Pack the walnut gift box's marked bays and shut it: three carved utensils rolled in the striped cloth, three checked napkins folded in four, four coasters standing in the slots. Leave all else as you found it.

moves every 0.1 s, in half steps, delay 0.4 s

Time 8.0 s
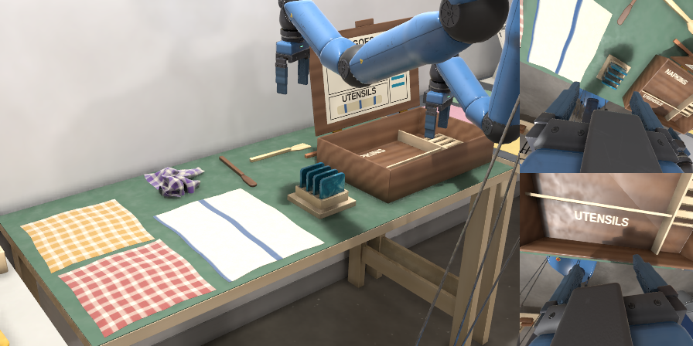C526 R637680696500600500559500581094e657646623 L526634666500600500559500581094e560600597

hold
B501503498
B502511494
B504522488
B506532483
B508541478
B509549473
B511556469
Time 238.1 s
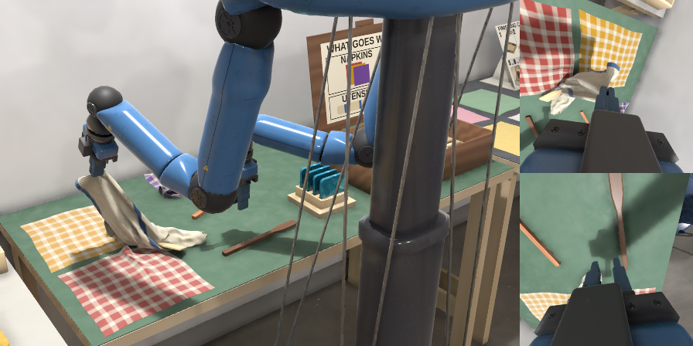C526 R488697617496600505563506423025e567646589 L403665599473588538449453572002e479645534

R476494576502486501506
R476494576502486501500
R477494575502486501500
R476494576499488502500
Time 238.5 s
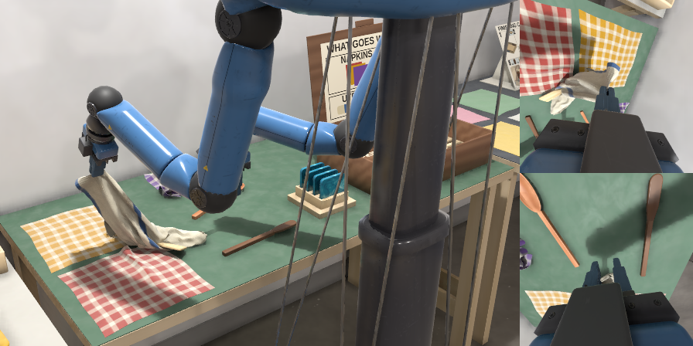C526 R483696633496600504571506430025e559643596 L403665599473588538449453572002e479645534

R477494575500488500500
R479494567502488501500
R480496557502490501503
R488496540500492500500
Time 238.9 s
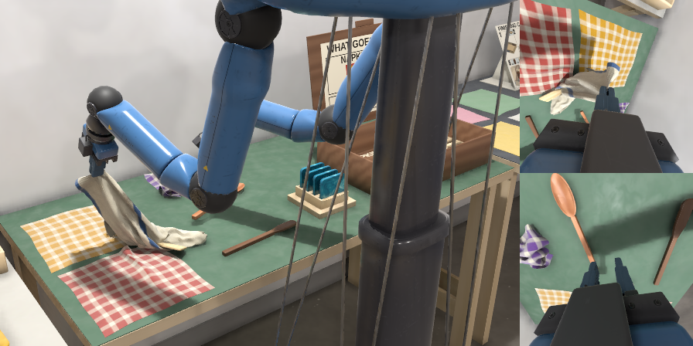C526 R478695650495600504578506438031e550638605 L403665599473588538449453572002e479645534

R493496523
R497498510
R499498502
hold
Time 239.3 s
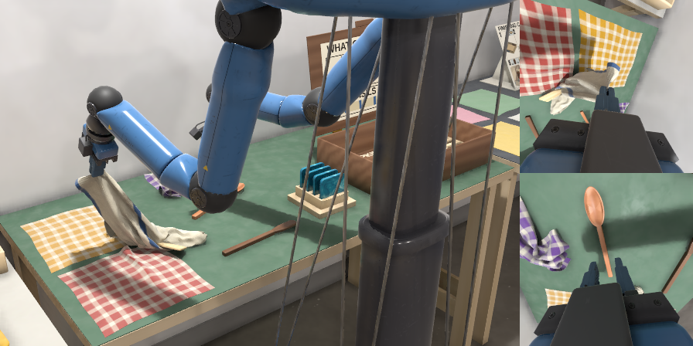C526 R473694664495600504583506444031e542630615 L403665599473589538449453572002e479645534

hold
hold
hold
R500504500 L500504500
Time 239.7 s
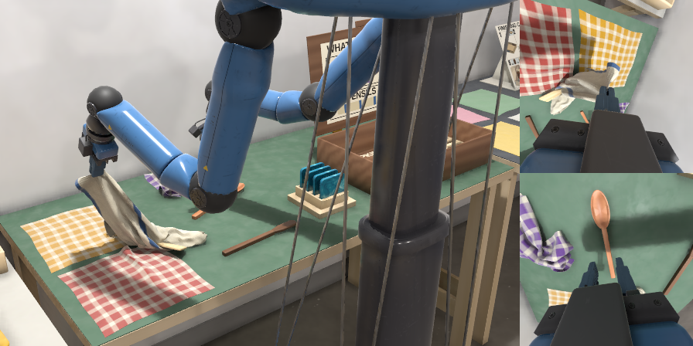C526 R473694667495600503583506445034e540628617 L403665599473588538449453572002e479645534

R500516500e503518499 L500516500e503518499
R500532500e503538499 L501532498e503536499
R500546500e503546499 L500546500e503546499
R500552500e500544500 L499552502e505544497
R500550500e500542500 L500550500e505542497
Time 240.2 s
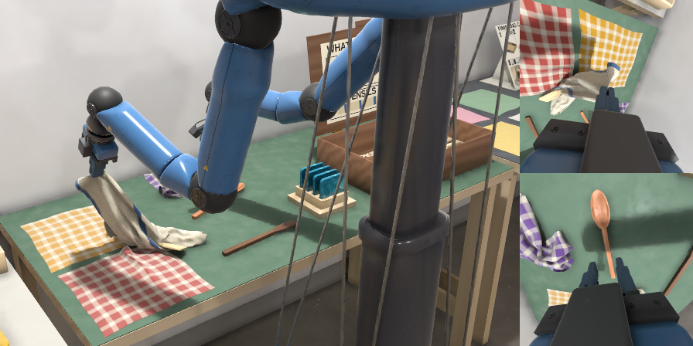C526 R473695667495600504583506445034e540628617 L403666599473588538449453572002e479645534

R500542500e500542500 L501542498e503542499
R500532500e503544499 L501532498e500542500
R500518500e503536499 L500518500e497532503
hold
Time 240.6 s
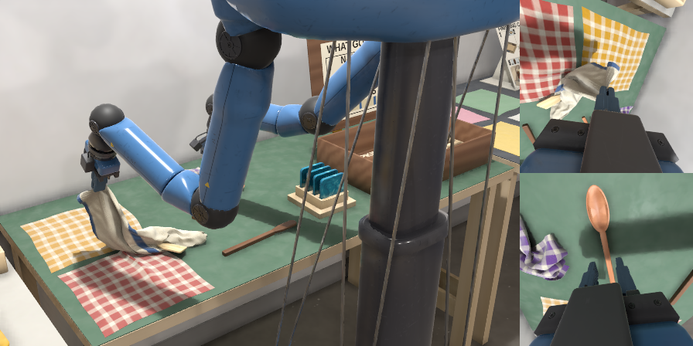C526 R473706666495600503583506445034e540636617 L403677599473588538449453572002e479654534

hold
hold
hold
hold
